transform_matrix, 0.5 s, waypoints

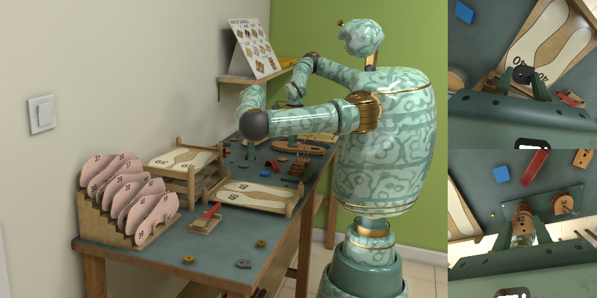R 335 -88 141, -1 0 -100, 1 -100 0, 41. L 431 137 142, 0 -1 -100, -40 92 -1, 38. Base. Camera -67 1599 645, 36 -88 -30, -92 -39 2
right matrix: 1.000 0.009 -0.007 0.335 0.009 -1.000 0.004 -0.088 -0.007 -0.004 -1.000 0.141; gripper: 0.041
left matrix: -0.918 -0.396 -0.001 0.431 -0.396 0.918 -0.006 0.137 0.003 -0.005 -1.000 0.142; gripper: 0.038
base: 0.000 0.000 0.000

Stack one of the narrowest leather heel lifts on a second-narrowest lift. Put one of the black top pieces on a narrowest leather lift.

right matrix: 0.999 0.010 0.032 0.317 0.009 -0.999 0.041 -0.087 0.032 -0.041 -0.999 0.131; gripper: 0.001
left matrix: -0.915 -0.404 0.002 0.431 -0.404 0.915 -0.001 0.137 -0.002 -0.002 -1.000 0.142; gripper: 0.029
